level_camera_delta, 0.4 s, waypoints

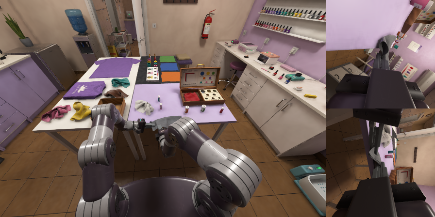R -26 653 459, -25 31 92, -9 -95 30, 2. L -76 683 494, 88 38 27, 27 -89 35, 3. Base. Camera 1506, 0 71 71, 100 0 0

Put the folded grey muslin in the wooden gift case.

R500501500501500500519 L500501500500500500502 B500500500
